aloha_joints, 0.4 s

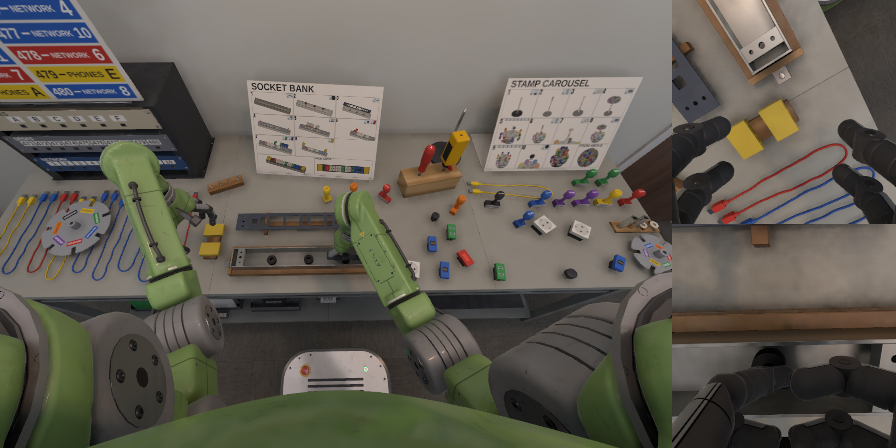R joints -24 -25 64 57 141 117 -106, 419 -47 39, 0 0 -100, 0 -100 0, 0, tips 0 0 147, 18 11 108, -18 11 108, -18 -11 108. L joints 24 -22 75 60 63 -152 7, 437 353 170, 0 0 -100, -85 53 0, 75, tips 18 46 147, 18 -46 147, -18 -46 146, -18 46 147. Torso joints 752. Base. Camera 99 0 801, 49 -1 -87, -2 -100 0
[0.413, -0.378, 1.314, 1.055, 1.103, -2.644, 0.126, 0.60, 0.018, 0.046, 0.147, 0.018, -0.046, 0.147, -0.018, -0.046, 0.146, -0.018, 0.046, 0.147, -0.416, -0.440, 1.114, 0.995, 2.454, 2.048, -1.841, 0.00, 0.000, 0.000, 0.147, 0.018, 0.011, 0.108, -0.018, 0.011, 0.108, -0.018, -0.011, 0.108, 0.752, 0.000, 0.000, 0.000]

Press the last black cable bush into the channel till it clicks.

[0.413, -0.378, 1.314, 1.056, 1.103, -2.644, 0.126, 0.60, 0.018, 0.046, 0.147, 0.018, -0.046, 0.147, -0.018, -0.046, 0.146, -0.018, 0.046, 0.147, -0.429, -0.434, 1.139, 0.990, 2.432, 2.086, -1.850, 0.00, 0.000, -0.001, 0.147, 0.018, 0.011, 0.108, -0.018, 0.011, 0.108, -0.018, -0.011, 0.108, 0.752, 0.000, 0.000, 0.000]
